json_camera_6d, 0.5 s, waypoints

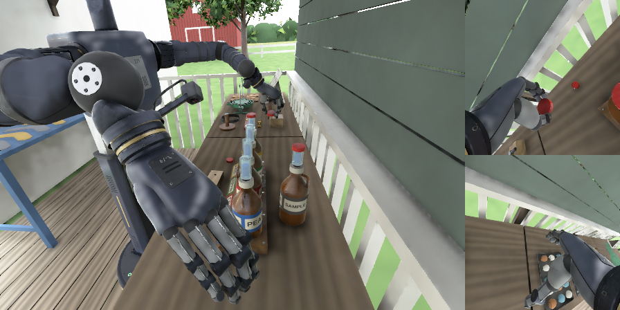R -37 116 283, 6 87 48, 76 27 -59, 96, tips 15 -26 115, 21 120 115, 4 120 116, -13 121 113, -28 116 93. L 177 -198 990, 11 76 64, -97 -6 24, 30, tips 15 -24 124, 24 -69 125, 6 -70 125, -11 -42 56, -22 -42 51. Base. Camera 583, -6 -87 -48
{"right": {"position": [-0.037, 0.116, 0.283], "rotation": [0.648, -0.403, 0.647, 0.759, 0.271, -0.592], "gripper": 0.096, "thumb": [0.015, -0.026, 0.115], "index": [0.021, 0.120, 0.115], "middle": [0.004, 0.120, 0.116], "ring": [-0.013, 0.121, 0.113], "little": [-0.028, 0.116, 0.093]}, "left": {"position": [0.177, -0.198, 0.990], "rotation": [-0.226, 0.651, -0.725, -0.968, -0.064, 0.244], "gripper": 0.030, "thumb": [0.015, -0.024, 0.124], "index": [0.024, -0.069, 0.125], "middle": [0.006, -0.070, 0.125], "ring": [-0.011, -0.042, 0.056], "little": [-0.022, -0.042, 0.051]}, "base": [0.000, 0.000, 0.000]}

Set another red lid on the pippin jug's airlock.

{"right": {"position": [-0.037, 0.116, 0.283], "rotation": [0.648, -0.404, 0.646, 0.759, 0.271, -0.592], "gripper": 0.096, "thumb": [0.015, -0.026, 0.115], "index": [0.021, 0.120, 0.115], "middle": [0.004, 0.120, 0.116], "ring": [-0.013, 0.121, 0.113], "little": [-0.028, 0.117, 0.093]}, "left": {"position": [0.094, -0.190, 0.815], "rotation": [-0.604, 0.688, -0.403, -0.735, -0.285, 0.615], "gripper": 0.015, "thumb": [0.017, -0.049, 0.117], "index": [0.022, -0.055, 0.121], "middle": [0.006, -0.058, 0.121], "ring": [-0.011, -0.042, 0.056], "little": [-0.022, -0.042, 0.051]}, "base": [0.000, 0.000, 0.000]}
